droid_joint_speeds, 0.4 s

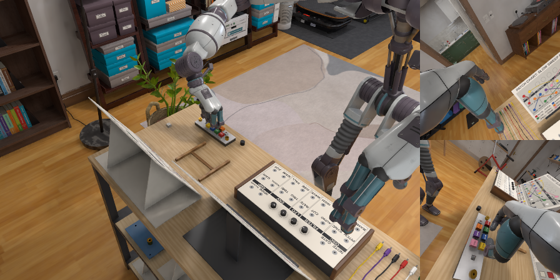R joints 81 59 -87 93 114 -57 -74, 623 -273 58, 1 0 -100, -6 100 0, 11, tips 23 35 137, 26 79 135, 8 55 92. L joints 99 64 -59 88 73 -81 20, 772 488 484, 0 0 -100, -100 0 0, 119, tips 22 14 152, 30 -130 154, 6 -130 154. Torso joints 533. Base. Camera 1186 668 936, -38 -65 -66, -86 52 -1

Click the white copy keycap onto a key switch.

[0.04, -0.19, 0.09, -0.79, 0.23, -0.35, -0.50, 0.93, 0.002, 0.004, -0.006, 0.000, 0.000, 0.000, 0.000, 0.000, 0.000, -0.01, 0.00, -0.01, -0.01, 0.00, 0.01, 0.00, 0.00, 0.000, 0.000, 0.000, 0.000, 0.000, 0.000, 0.000, 0.000, 0.000, 0.003, 0.000, 0.000, 0.000]
